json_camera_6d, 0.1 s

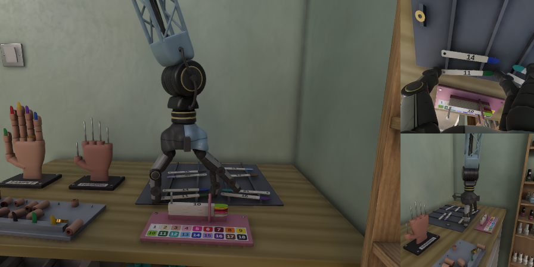R -39 147 609, 0 98 18, 98 -4 17, 122, tips 0 -72 179, 30 124 157, 0 74 179, -30 125 156. Base. Camera 284, 0 -98 -18
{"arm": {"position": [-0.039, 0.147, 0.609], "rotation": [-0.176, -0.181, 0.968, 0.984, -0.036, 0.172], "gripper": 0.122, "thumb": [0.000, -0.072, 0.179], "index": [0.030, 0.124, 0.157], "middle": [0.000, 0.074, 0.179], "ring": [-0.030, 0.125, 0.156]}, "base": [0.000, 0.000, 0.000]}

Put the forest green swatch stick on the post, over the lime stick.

{"arm": {"position": [-0.037, 0.129, 0.603], "rotation": [-0.176, -0.181, 0.968, 0.984, -0.038, 0.172], "gripper": 0.107, "thumb": [0.000, -0.067, 0.180], "index": [0.030, 0.125, 0.157], "middle": [0.000, 0.069, 0.180], "ring": [-0.030, 0.125, 0.156]}, "base": [0.000, 0.000, 0.000]}
